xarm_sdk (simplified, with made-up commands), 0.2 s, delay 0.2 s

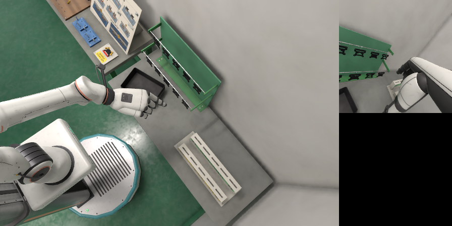R 544 -43 298, 26 -11 -96, 68 -69 27, 97, tips 21 -16 175, 22 143 178, 9 62 106, -14 57 94, -30 56 85. Base. Camera 434 -340 1186, 18 22 -96, 79 -61 0
arm.set_servo_cartesian([544.1, -42.9, 298.4, 164.5, -6.1, 46.3])
arm.set_gripper_position(605)
arm.move_thumb(21.4, -15.8, 175.2)
arm.move_index(21.8, 143.1, 177.9)
arm.move_middle(8.6, 62.0, 105.9)
arm.move_ring(-13.7, 56.8, 93.8)
arm.move_little(-29.8, 55.7, 85.0)
base.move(0.0, 0.0, 0.0)

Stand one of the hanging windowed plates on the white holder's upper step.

arm.set_servo_cartesian([544.9, 3.2, 288.9, 165.3, -16.7, 36.0])
arm.set_gripper_position(608)
arm.move_thumb(21.2, -15.5, 175.3)
arm.move_index(21.7, 148.4, 175.9)
arm.move_middle(8.5, 61.9, 106.0)
arm.move_ring(-13.8, 56.9, 93.8)
arm.move_little(-29.5, 55.8, 85.1)
